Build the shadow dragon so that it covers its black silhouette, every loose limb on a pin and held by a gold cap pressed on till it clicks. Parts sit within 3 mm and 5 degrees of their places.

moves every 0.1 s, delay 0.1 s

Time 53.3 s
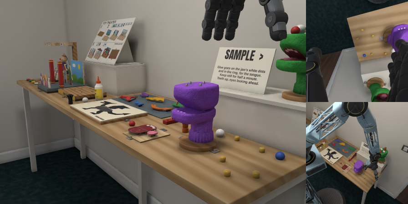C513 R546494392500600500467500594153t500408676i530590678m500590678r470590678e502318393

hold
Ri500503499r500503499
Ri500513494r500513494
Ri500520490r500520490
Ri500528482r500528482
Ri500522485r500522485
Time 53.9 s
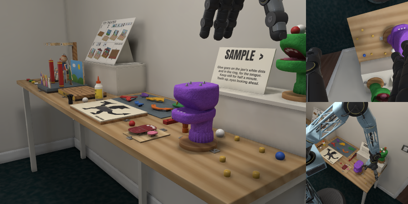C513 R546494392500600500467500594153t500408676i530605672m500590678r470605672e502318393

Ri500515489r500515489
Ri500508494r500508494
hold
hold
R498500504500503500500t500504500m500497500
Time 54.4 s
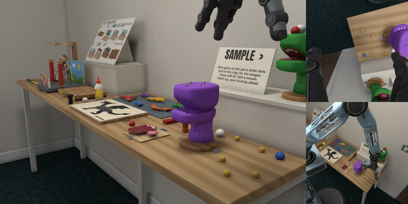C513 R546494392500600500467500594153t500407676i530624657m500590678r470624657e502318393

R496500510500507500500t500507500m500493500
R494500519500513500500t500510500m500490500
R491500528500519500500t500511500m500489500
R488500538500526500500t500510499m500490499
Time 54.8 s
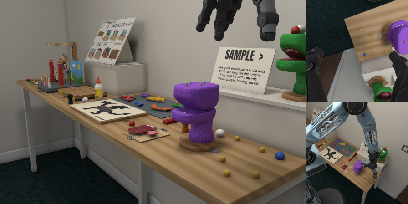C513 R544494398500600500482500598143t500416676i530623658m500581679r470623658e502317401

R485500546500532500500t500508499m500490499
R485500550500534500500t500507499m500490499
R486500551500535500500t500506500m500489500
R487500551501535500500t500507500m500489500
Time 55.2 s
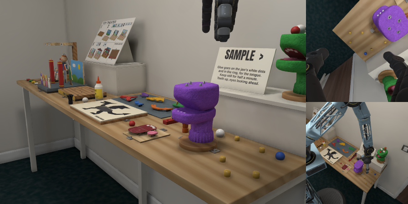C513 R539495415501600500523500597122t500425676i530623658m500570678r470623658e502315416

R487500551501535500500t500507500m500488500
R488500550501534500500t500508500m500488500
R489500550500534500500t500509500m500488500
R491500548500533500500t500509500m500488498
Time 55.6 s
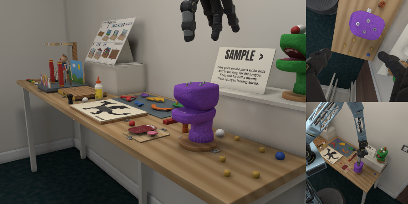C513 R533495440501600501574499568099t500433676i530623658m500555678r470623658e498315443

R492501546500531500500t500509500m500488492e484503550
R493501544501530500500t500509500m500488487e482504549
R494500543501529500500t500509500m500489485e480505547
R495500542500528500500t500509500m500496493e478506546
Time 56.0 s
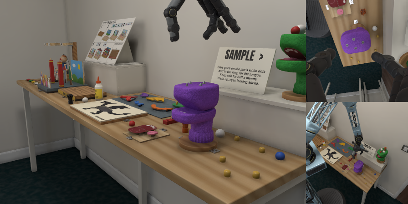C513 R530495460502600501597498526073t500442676i530623658m500538668r470623658e490317464

R496500540500527500500t500510497m500497495
R496500539500527499500t500511492m500498498
R497500539500527499500t500512487
R497500541500528499500t500511484
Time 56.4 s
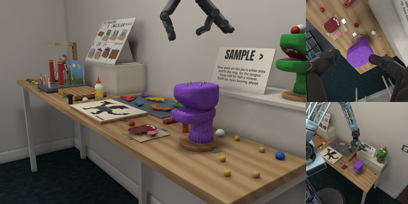C513 R528495477502600500599498484056t500455672i530623658m500533661r470623658e479320483

R497501541499528500500t500508493i500501499m500496499r500501499
R498501543499529500500t500505501i500498502m500490496r500498502
R499501545500530499500t500497501i500501498m500501500r500501498
R500500547500532499500t500500497e463523542
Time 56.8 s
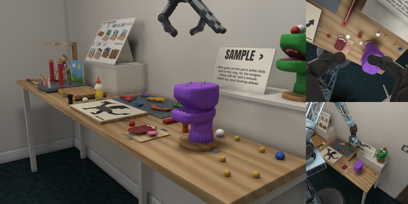C513 R527495496502600498583498444040t500465662i530622659m500528659r470622659e465328503

R501500547500532499500t500500495i500504497r500504497e463527541
R501501547499532499500
R502501547499532499500
R503501546500532499500i500502498r500502498e470532529
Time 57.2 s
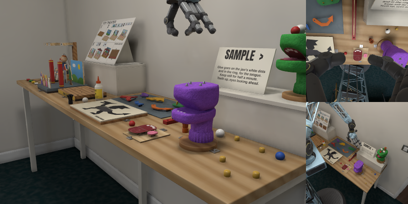C513 R527495516501600496547496412045t500465658i530624658m500533660r470624658e449340519

R504501546500532500500e474534526
R504501546500531500500e480533522
R506500545500531499500e485529517
R506500544500531499500e490528514
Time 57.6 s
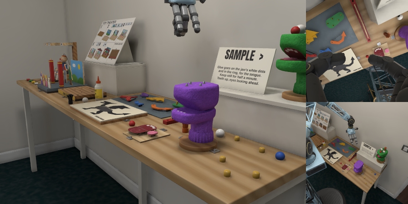C513 R529495534500600495507495400046t500465658i530625657m500533660r470625657e441351527

R506500544501530500500e494528512
R507501542501528500500
R506501535500524500500
R505500526500518500500
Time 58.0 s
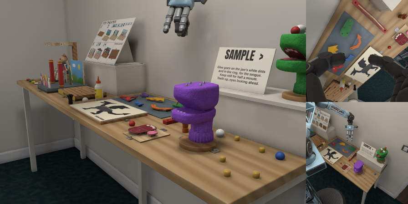C513 R531495555498600495459495409046t500465658i530625656m500533660r470625656e438366534

R503500517501512500500
R502500508
R501500502501501499500
hold
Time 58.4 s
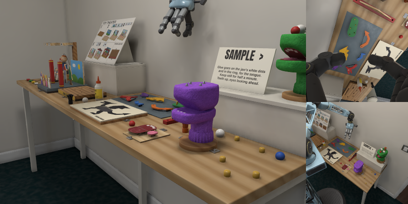C513 R533495561497600496445495416046t500465658i530625656m500533660r470625656e439369534

hold
R500501499
R500504499e500505500
R500508499e500510500
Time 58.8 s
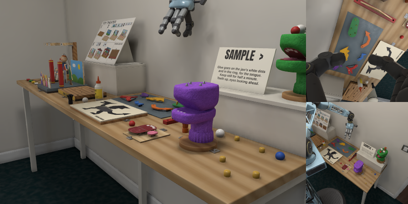C513 R533496562498600496445496416046t500465658i530625656m500533660r470625656e438369534

R500513500e500515500
R500517500e500518500
R500522499e500523500
R500525500e501525501
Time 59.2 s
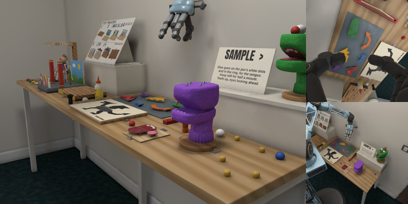C513 R533501561498600496446496416046t500465658i530625656m500533660r470625656e438375534

R500527500e502525501
R500524500e502523500
R500523499e501523500
R500522499e500522500
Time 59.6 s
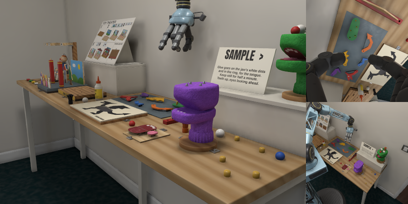C513 R533512561498600496446496416046t500465658i530625656m500533660r470625656e439385534

R500522499e500522500
R500521500e500522500
R500522500e500523500
R500522500e500523500
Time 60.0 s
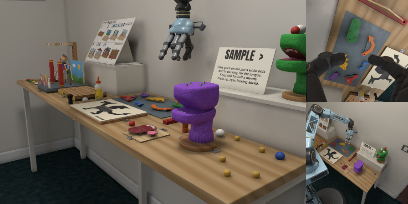C513 R533523561498600496445496416046t500465658i530625656m500533660r470625656e439397534

R500522500e500522500
R500522500e501522500
R500521499e500522500
R500521499e500522500
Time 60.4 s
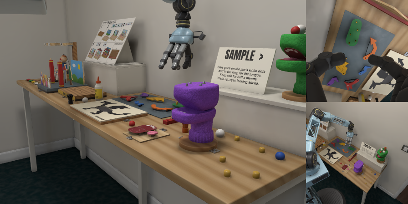C513 R533532562498600496446496416046t500465658i530625656m500533660r470625656e439405534

R500522500e500522500
R500522500e501522500
R500521500e500522500
R500521500e500522500
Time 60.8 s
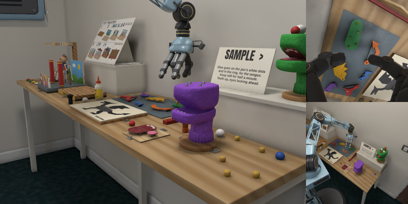C513 R533543561498600496446496416046t500465658i530625656m500533660r470625656e439416534

R500522499e500522500
R500522499e500522500
R500520500e500522500
R500516500e499520500
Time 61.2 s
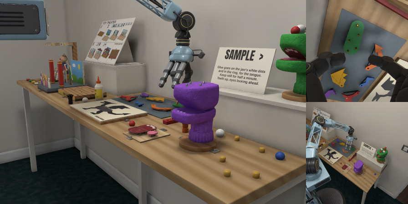C513 R533552561498600496445496416046t500465658i530625656m500533660r470625656e439426534

R500512500e499515500
R500507500e500508500
hold
hold
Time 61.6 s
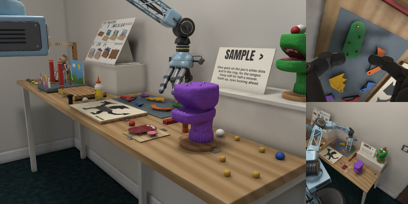C513 R533556562498600496446496416046t500465658i530625656m500533660r470625656e438430534

R500501499
hold
hold
R502504502m500497500
R505508504t500504500m500494500
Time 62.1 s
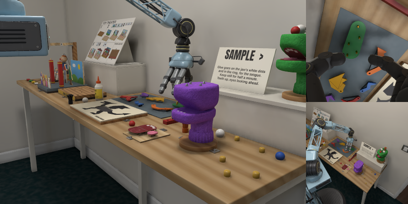C513 R533557561498600496446496416046t500465658i530625656m500533660r470625656e438430534

R507512505500501501500t500507500m500491500
R507515505t500511500m500489500
R506517505t500511500m500495500
R504518504t500503500m500495500
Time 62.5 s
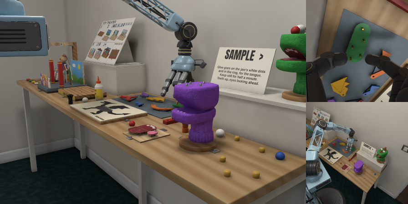C513 R535561563497600496445495417032t500470658i530625656m500525660r470625656e442435534

R503515502t500501500m500497500
R502513500t500501500
R501510500t500503500
R500507500t500500499i500499501m500498499r500499501e498506501
